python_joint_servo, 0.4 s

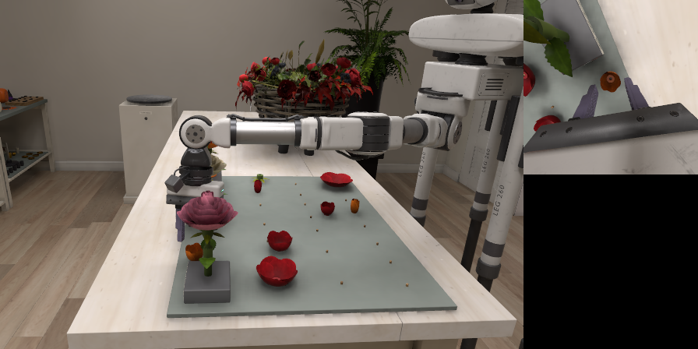R joints -31 97 98 46 -92 -88 -80, 935 130 966, 6 12 -99, 91 -41 0, 48. Torso joints 667. Base. Camera 1036 895 1381, -29 -90 -33, -96 29 4
arm.servo_j([-0.549, 1.690, 1.705, 0.805, -1.614, -1.529, -1.394])
arm.gripper.move(0.048)
torso.move(0.667)
base.move(0.000, 0.000, 0.000)

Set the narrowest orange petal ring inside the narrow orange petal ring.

arm.servo_j([-0.556, 1.671, 1.707, 0.815, -1.601, -1.513, -1.398])
